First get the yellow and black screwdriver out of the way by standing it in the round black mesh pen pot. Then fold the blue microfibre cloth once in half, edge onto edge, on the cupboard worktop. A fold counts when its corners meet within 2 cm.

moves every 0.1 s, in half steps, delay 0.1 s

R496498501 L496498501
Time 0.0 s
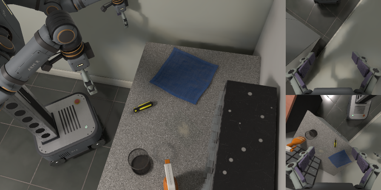C559 R439671369500600500460500592106e371651344 L444769532500600500460500592106e364718514

R497500500
R503506498502500499500
R515518494502500496500
R531534488504502495500
R549552483504502492500
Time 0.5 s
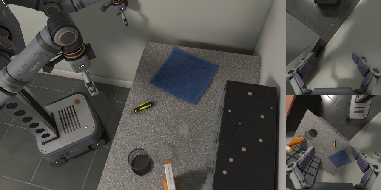C559 R441673369501600501460500592106e372652344 L444769532500600500460500592106e364718514

R564572479506504491500 L498498501
R577592480507504490500
R586612486507504490500e562622512
R593632496507504490500e567636526
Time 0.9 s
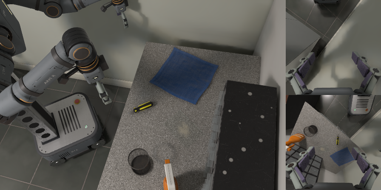C559 R451683366505600504462498592106e377662343 L444769532500600500460500592106e364718514

R595648509506504491500e572644542
R593662525
R587670544502504496500
R578672562500502500500
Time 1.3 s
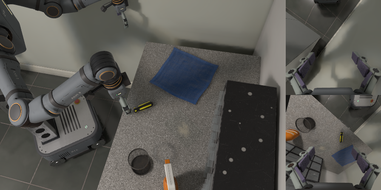C559 R463702366508599508463496593106e387682347 L444769532500600500460500592106e364718514

R567668578
R555658591497500502500
R542644598495498503500
R529626600495496503500
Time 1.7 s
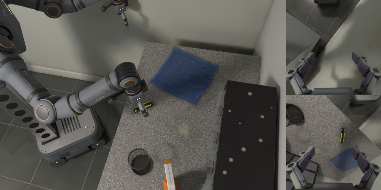C559 R476730377507599508464495593106e396702360 L444769532500600500460500592106e364718514

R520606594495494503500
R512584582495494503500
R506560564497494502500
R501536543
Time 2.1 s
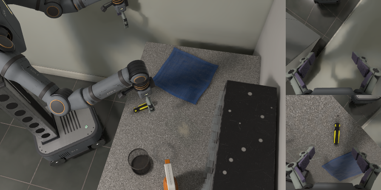C559 R480746390505600506462496592106e400714374 L444769532500600500460500592106e364718514

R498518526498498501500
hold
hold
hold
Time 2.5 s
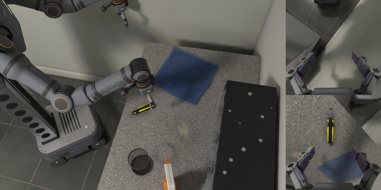C559 R480750395504600505461497592106e400717379 L444769532500600500460500592106e364718514

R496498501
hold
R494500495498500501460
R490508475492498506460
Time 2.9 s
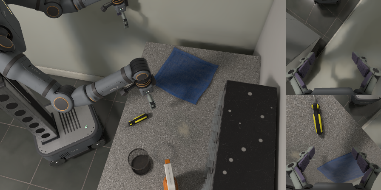C559 R480750395504600505461497592106e401717379 L444769532500600500460500592106e364718514

R482522454486496512460
R477542436480494517460
R475558434477494519460
R480566448480494514471
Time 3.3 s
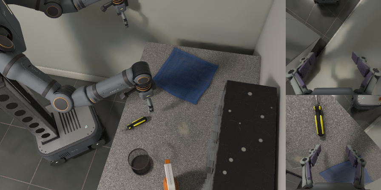C559 R478754388498600499459500591069e401717379 L444769532500600500460500592106e364718514

R486560470487496509500
R492542489
hold
hold
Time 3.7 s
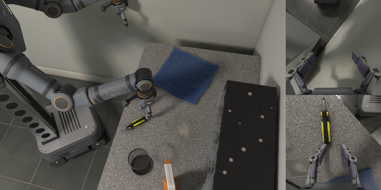C559 R477761383493599491457505590047e400718381 L444769533500600500460500592106e364718514

R497508500500500500500
hold
hold
hold
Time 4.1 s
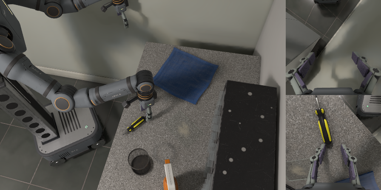C559 R476764383492599491457505590048e400719381 L444769532500600500460500592106e364718514

R495494496497486500500
R496492491494472499500
R490490483493460500500
R483488475490460500500
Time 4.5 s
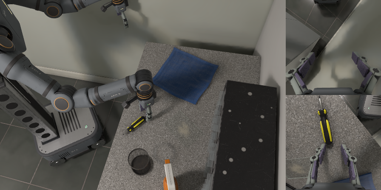C559 R476763382493599489450506586048e399720381 L444769532500600500460500592106e364718514

R471492469493470500500
R463496468
R467500474
hold
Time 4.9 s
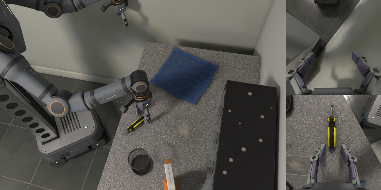C559 R473763379495599485438509578048e396720376 L444769532500600500460500592106e364718514

R488498494500498500500
hold
hold
hold
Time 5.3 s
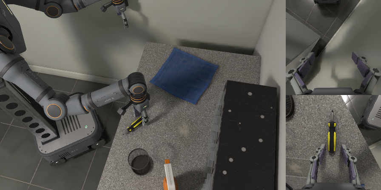C559 R471763377496599485437509577048e394720373 L444769532500600500460500592106e364718514

hold
hold
R496496501
R494494502
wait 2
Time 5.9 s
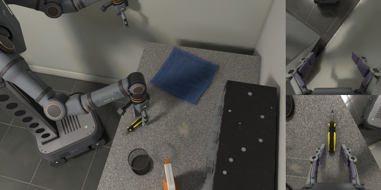C559 R471763377496599485437509577048e394720372 L444769532500600500460500592106e364718514

hold
hold
R499498498500500500460
R500500497500500500460
R500500497500500500460
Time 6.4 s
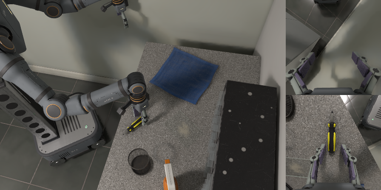C559 R471762377496599485437509577045e393720372 L444769532500600500460500592106e364718514

R499500498500500500460
hold
hold
hold
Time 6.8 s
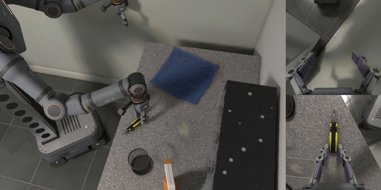C559 R471763376495599485436509577026e394720372 L444769532500600500460500592106e364718514

hold
R499478498499502498500
R499454496495508493500
R506430484490520483500
R509414471482534471500
R515410452477546460500
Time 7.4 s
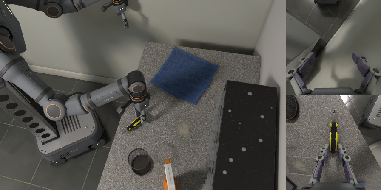C559 R472758375498599483439512579026e394718371 L444769532500600500460500592106e364718514

R521408439472554454500
R523410425471558449500
R526412416469560446500
R526414408471560445500
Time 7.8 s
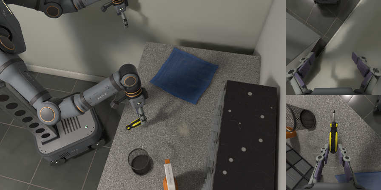C559 R475746368512595470465533588026e392713364 L444769532500600500460500592106e364718514

R525416404470560443500
R522418403471558442500
R520420400473558441500
R517424400472556439500
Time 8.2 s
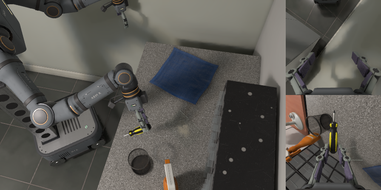C559 R479734354525583450505550586026e389707358 L444769532500600500460500592106e364718514

R514428399473556438500
R511434404472554436500
R505442411475554437500
R499454422475550437500
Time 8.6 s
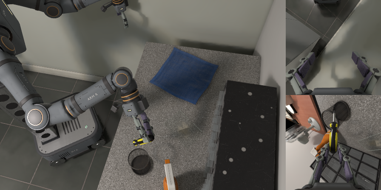C559 R482723339531566432545553572026e388703354 L444769532500600500460500592106e364718514

R494466436477546440500
R490482451480540448500
R489490466484532457500
R489496481490522473500
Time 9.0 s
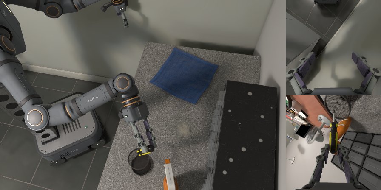C559 R483717328530548418575541552026e387704354 L444769532500600500460500592106e364718514

hold
hold
hold
hold
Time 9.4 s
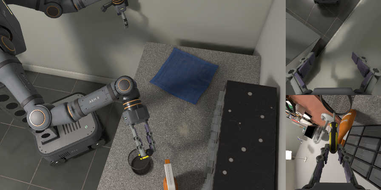C559 R482717325528541413584534543026e388707356 L444769532500600500460500592106e364718514

hold
R485518503500502490500
R473540507503504480500
R458566510504508468500
R449582514505510462500
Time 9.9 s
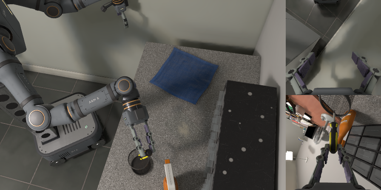C559 R481719326528540413585531542026e386707355 L444769532500600500460500592106e364718514

R444590515507512461500
R446590516507512461500
R453580513507510465500
R461564510506508474500
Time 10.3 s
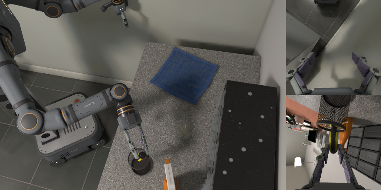C559 R474732328531536412592513538026e379706350 L444769532500600500460500592106e364718514

R473538507505504482500
hold
hold
hold
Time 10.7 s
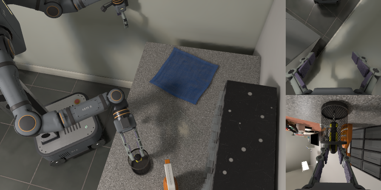C559 R470741329533535412594501535026e376707349 L444769532500600500460500592106e364718514

hold
hold
R496496501500500500512
hold
hold
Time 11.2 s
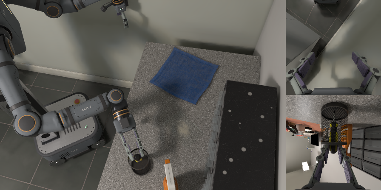C559 R469741329533535412594500535026e376707349 L444769532500600500460500592106e364718514

hold
hold
hold
hold
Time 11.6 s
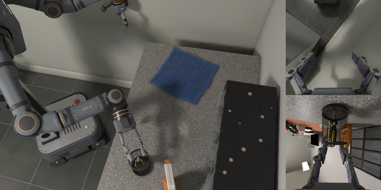C559 R469741329533535412594500535038e376707349 L444769532500600500460500592106e364718514

hold
R493488507
R489472522
R486452549501498502500
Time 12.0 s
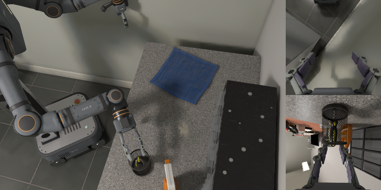C559 R469741330533535412594500535038e376707349 L444769532500600500460500592106e364718514

R487434578502496506500
R497426610506490508500
R508426636509482513500
R524436655515474514500
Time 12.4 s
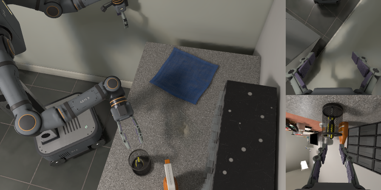C559 R468732341534537414593502538038e377706349 L444769532500600500460500592106e364718514

R537448667519468516500
R547460675522464517500
R554472677523462515500
R561480680522462517500
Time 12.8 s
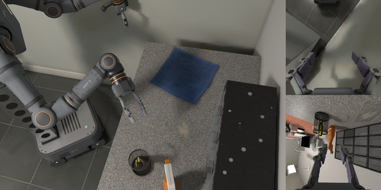C559 R474725365543549424585505552038e383721363 L444769532500600500460500592106e364718514

R565488679522462517500
R568492680519462516500
R567494678519462516500
R567498678516462516500
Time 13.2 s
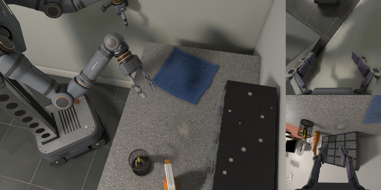C559 R484724390551560439574506567038e392732391 L444769532500600500460500592106e364718514

R567498678516464516500
R567502678515464514500
R567502678513464515500
R564504677513464515500
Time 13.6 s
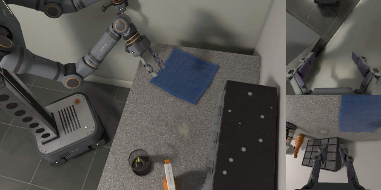C559 R494724416555569453560506580038e398729414 L444769532500600500460500592106e364718514

R564504677512462514500
R561504677512462514500
R560504678511460512500
R555504674512462511500
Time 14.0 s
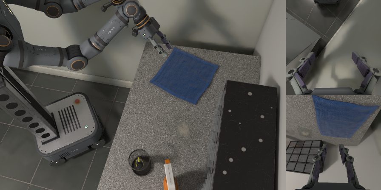C559 R504725442556576467544506589038e404719431 L444769532500600500460500592106e364718514

R551504665513462508500
R541504648512466506500
R532504622512470504500
R520504587508478501500
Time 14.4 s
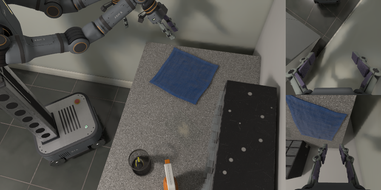C559 R512726466557580481527503596038e408704441 L444769533500600500460500592106e364718514

R510502552507486500500
hold
R499500506
hold
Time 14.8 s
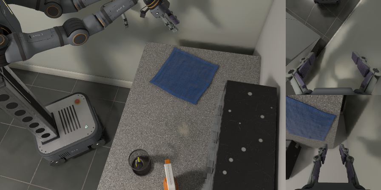C559 R514726475558581488520500598038e410695445 L444769532500600500460500592106e364718514

hold
hold
R495502496 L497500500
R495512496e503504500 L497512500e503508505
R495528496e503522500 L497528500e503524505
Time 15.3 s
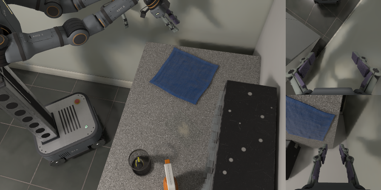C559 R515726475558581489519500598038e410695444 L444769532500600500460500592106e364718514

R496548498e503538500 L497548500e503542505
R496564498e503550500 L497564500e503554505
R496572501e502556499 L497572500e502558503
R494568499e503556500 L497568500e502558503
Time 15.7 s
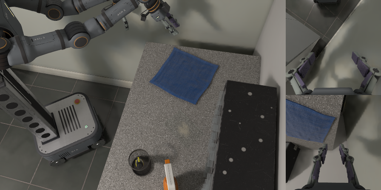C559 R515732475558581489519500598038e410700444 L444775532500600500460500592106e364723514

R494562499e503554500 L497562500e502556503
R494558499e503552500 L497558500e503556505
R494558499e503554500 L497558500e503556505
R494560499e503554500 L497560500e503558505
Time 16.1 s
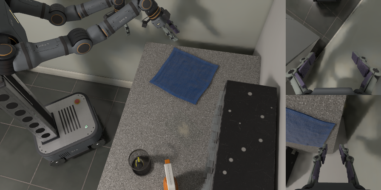C559 R515742475558581489519500598038e410710444 L444784532500600500460500592106e364733514

R496558498e503554500 L497558500e502558503
R496548498e503550500 L496548501e504558502
R496532498 L496532501e504542502
hold
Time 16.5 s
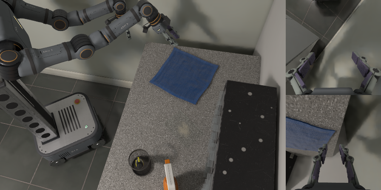C559 R515751475558581489519500598038e410719444 L444793532500600500460500592106e364742514

hold
R493498497
hold
hold
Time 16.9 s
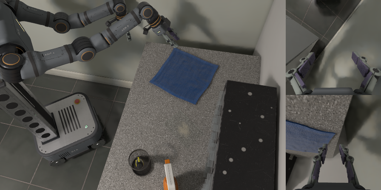C559 R515754475558581489519500598038e410722444 L444796533500600500460500592106e364746514

hold
R496522498500502500500 L497498500
R494542499500504500500
R494558499498506501500
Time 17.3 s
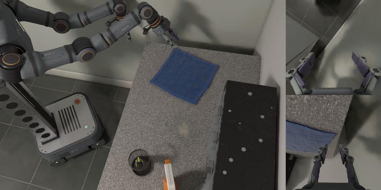C559 R515754475558581489519500598038e410722444 L444797533500600500460500592106e364746514

R494558499500508500500
R494542499
hold
hold
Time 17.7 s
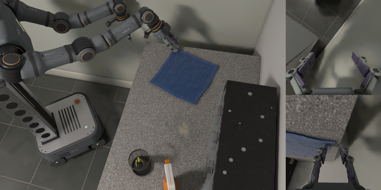C559 R515763475557581487523500597038e410723445 L444797532500600500460500592106e364746514

hold
hold
hold
R496502498500500500462
hold
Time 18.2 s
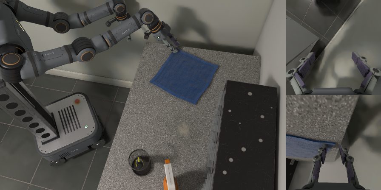C559 R515763475557581486523500597038e410723445 L444797532500600500460500592106e364746514

hold
hold
hold
hold
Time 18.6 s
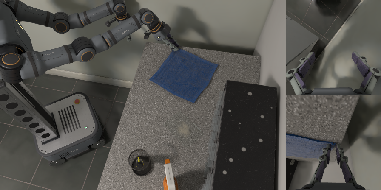C559 R515763475557581486524500597015e410723445 L444796532500600500460500592106e364746514

R494500499
hold
hold
hold
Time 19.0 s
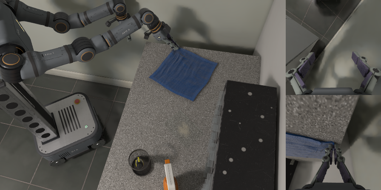C559 R515764475557581486524500597003e410723445 L444797532500600500460500592106e364746514

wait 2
R492478496503500500500
R489456491507502500500
R487436485512504499500
R485424482513506498500
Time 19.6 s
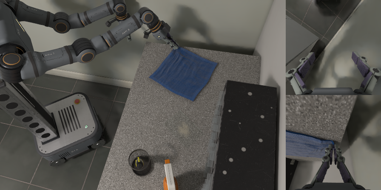C559 R514761475557581488524498597003e409724444 L444797533500600500460500592106e364746514

R484422477514506500500
R483422475516506498500
R480424472518508497500
R478426469519508496500
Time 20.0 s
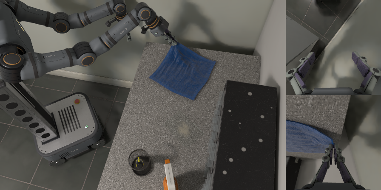C559 R512750472558581492527490596003e409728442 L444797532500600500460500592106e364746514

R475430464520510498500
R473432458522510497500
R469440453522510497500
R466444448524510495500
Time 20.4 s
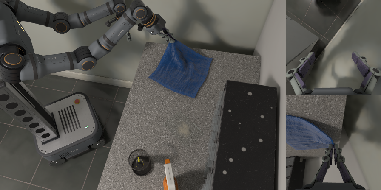C559 R509740467559581498531480593003e409731439 L444797532500600500460500592106e364746514

R465454444524512495500
R462460439524512495500
R461472437524512495500
R460478440522512497500
